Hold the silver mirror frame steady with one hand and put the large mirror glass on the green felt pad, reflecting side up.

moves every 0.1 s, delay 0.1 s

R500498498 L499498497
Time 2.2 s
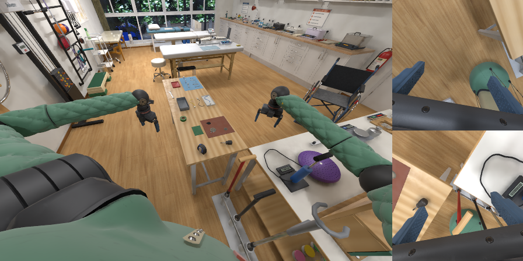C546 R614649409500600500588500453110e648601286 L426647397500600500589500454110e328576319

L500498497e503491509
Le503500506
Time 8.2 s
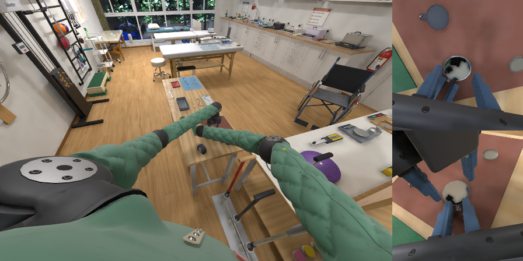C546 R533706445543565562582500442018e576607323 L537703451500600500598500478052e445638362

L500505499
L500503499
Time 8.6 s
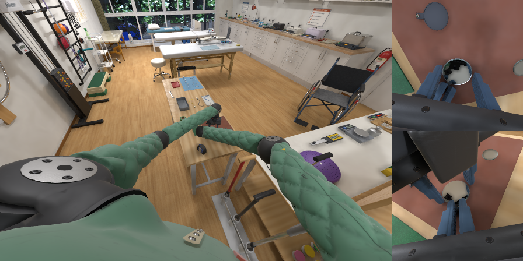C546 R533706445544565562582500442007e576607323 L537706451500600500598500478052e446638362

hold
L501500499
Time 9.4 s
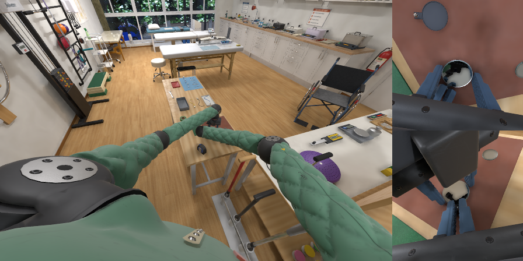C546 R533706445544565562582500442007e576607323 L537707451500600500598500478052e447639362

hold
hold
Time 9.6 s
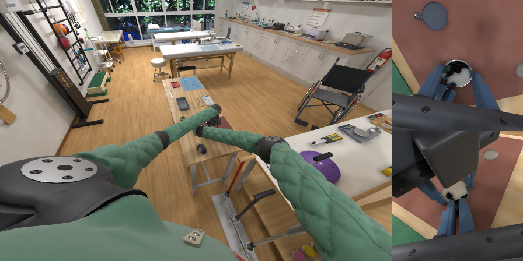C546 R533706446544565562582500442007e576607323 L537707451500600501598501478050e446639362

L500501498500500500506
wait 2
L500498499
L500496499
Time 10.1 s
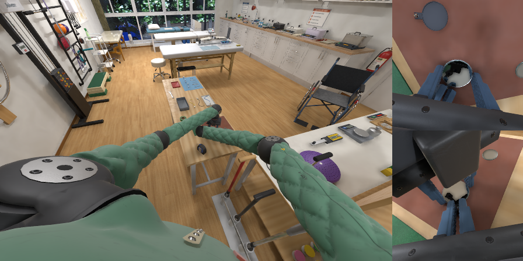C546 R533706446544565562582500442007e576607323 L537707451499600501598501478050e447639362

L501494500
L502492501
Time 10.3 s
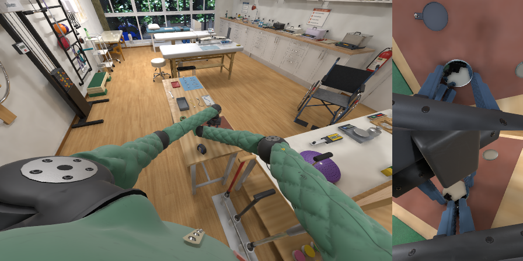C546 R533705445544565562582500442007e576607323 L537707451500600501598500478049e446639362

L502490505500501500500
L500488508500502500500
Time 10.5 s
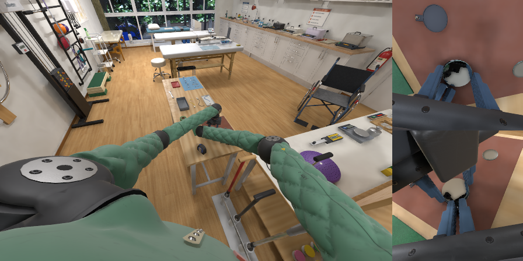C546 R533705445544565562582500442007e576607323 L537705452500600501598500478049e447638362

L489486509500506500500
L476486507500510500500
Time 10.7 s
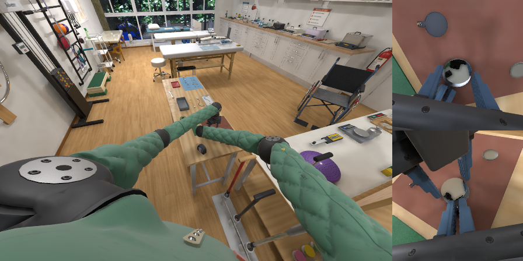C546 R533705445544565562582500442007e576607323 L536703454500600500597500474049e446636364

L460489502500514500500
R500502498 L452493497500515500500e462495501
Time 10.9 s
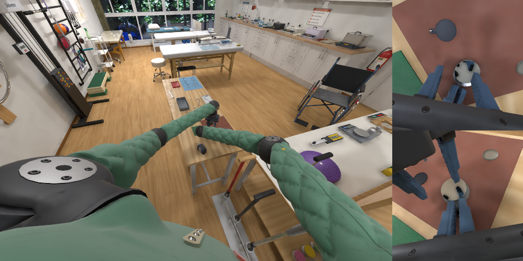C546 R532705445544565562582500442007e576607323 L528701455500600501594500465046e439636364

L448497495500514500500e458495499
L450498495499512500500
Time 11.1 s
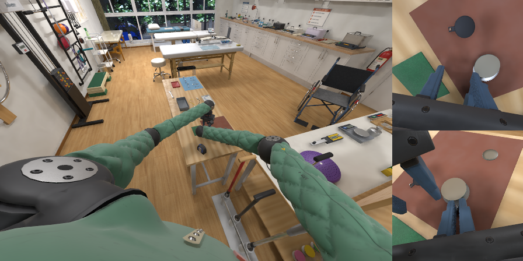C546 R533705445544565562582500442007e576607323 L518700454500600501590501456046e428635364

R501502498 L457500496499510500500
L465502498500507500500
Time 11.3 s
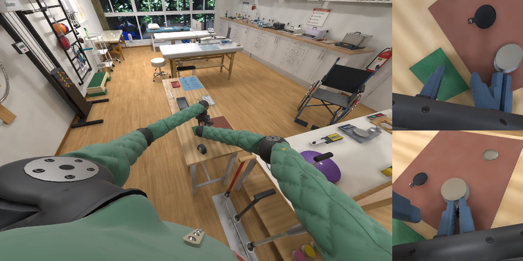C546 R533705445544565562582500442007e577607323 L510700454500600500587500450046e424634363

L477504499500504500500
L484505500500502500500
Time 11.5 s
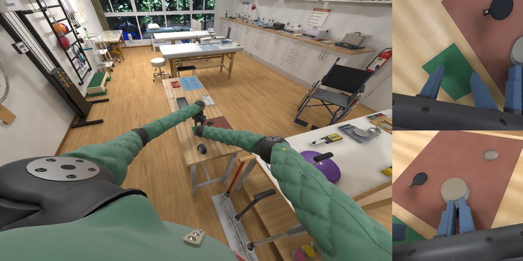C546 R533705445544565562582500443007e577607323 L504701454500600501584500447046e418634362

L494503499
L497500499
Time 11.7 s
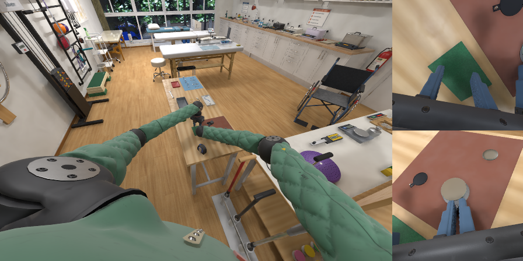C546 R533705445544565562582500443007e577607323 L501703454500600500584500445046e415634361

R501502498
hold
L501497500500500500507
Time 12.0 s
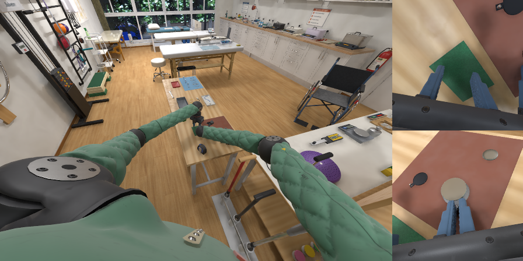C546 R533705445544565562582500442007e577607323 L501703454500600500584500445046e415634361

L506495502500498500500
L513493504500496500500
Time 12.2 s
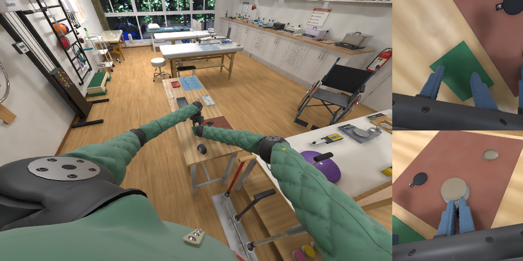C546 R533705445544565562582500442007e577607323 L501702454500600500584500445046e415634361

L526493506500492500500
L537495508500488501500
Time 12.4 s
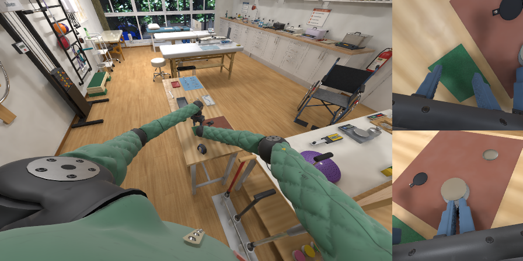C546 R533705445544565562582500442007e577607323 L505701456500600500586500449053e421634363

L548496507500485501500
L551498504500484500500
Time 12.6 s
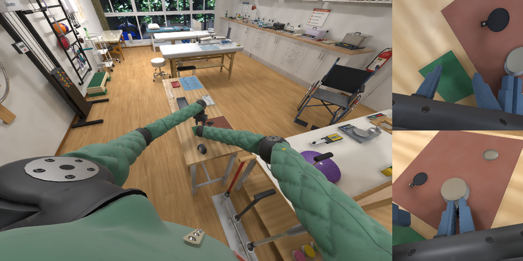C546 R533705445544565562582500443007e577607323 L511701457500600500589500455053e425634363

L549500499500484500500
L543503494501486500500
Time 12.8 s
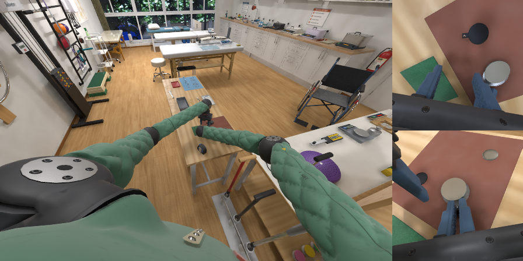C546 R533705445544565562582500442007e576607323 L523701458500600499595500468053e440634365

R500502498 L534504489501489500500
L525506486501492500500
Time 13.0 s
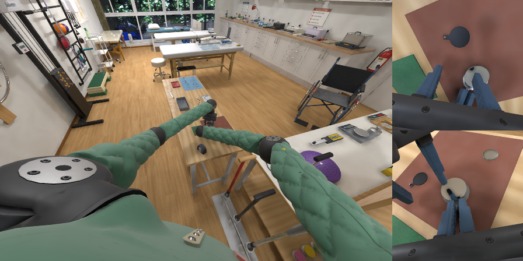C546 R533705445544565562582500442007e576607323 L530701458500600500597500475053e443635365

L515507486500495500500
L507506490500497500500
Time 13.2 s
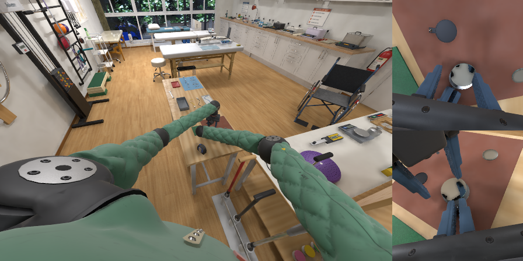C546 R533705445544565562582500442007e576607323 L536703454500600500598500482053e448637363

L503503494
hold
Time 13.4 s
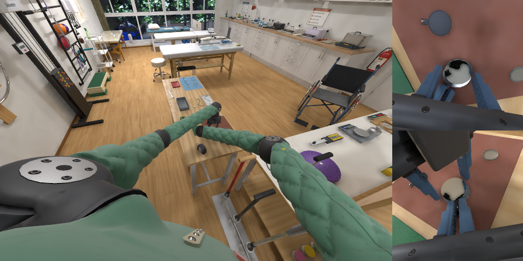C546 R533705445544565562582500442007e576607323 L537705453500600500599500484053e448638363

R501502498
hold
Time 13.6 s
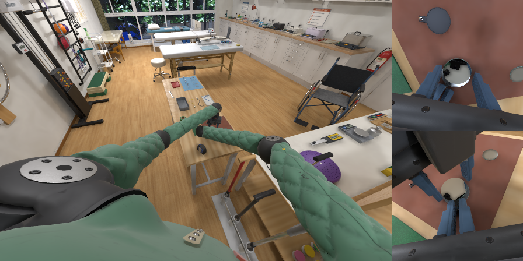C546 R533705445544565562582500443007e576607323 L537705453500600500599500484053e448638362

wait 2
L500500499500497500500e509496503
L500502499500494500500e510496503
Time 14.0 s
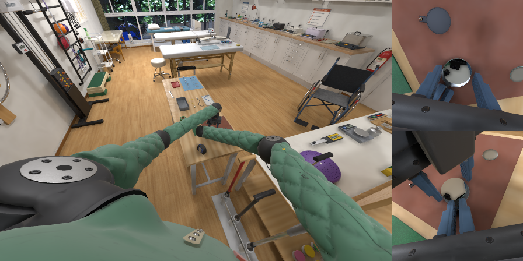C546 R533705445544565562582500443007e576607323 L537705453500600500599500484053e448638362

L500503499500494500500
L500502499
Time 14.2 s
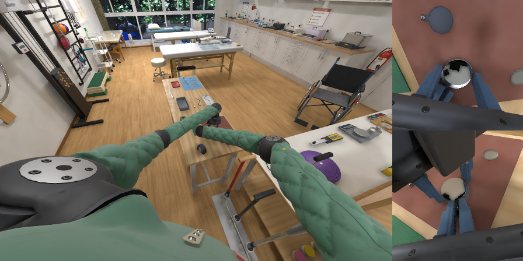C546 R533705445544565562582500443007e576607323 L537706453500600500599500489053e448638363

L500501499
L500500499501499500500
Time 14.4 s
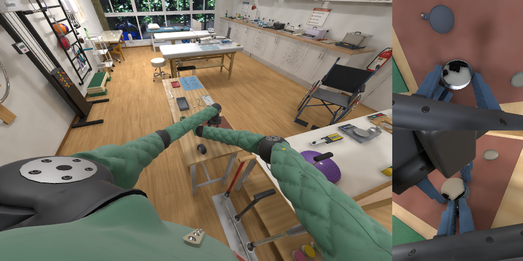C546 R533705445544565562582500442007e576607323 L537707453500600500600500491053e448638362

hold
hold
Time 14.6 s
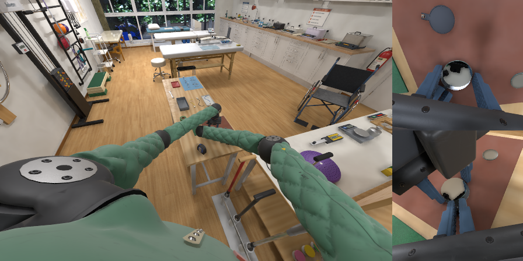C546 R533705445544565562582500443007e576607323 L537707453500600500600500492053e448638362

hold
L500499499500500500492
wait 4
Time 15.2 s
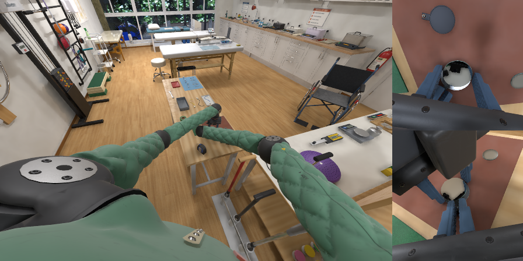C546 R533705445544565562582500443007e576607323 L537707453500600500600500492053e448638362

hold
L500499498
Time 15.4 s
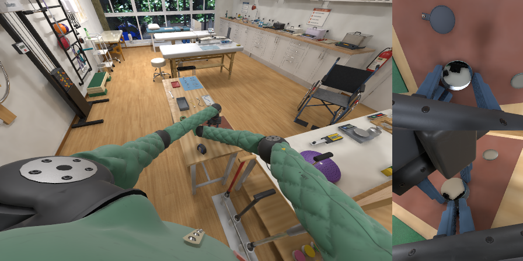C546 R533705445544565562582500443007e576607323 L537707453500600500600500492049e448638362

hold
hold
hold
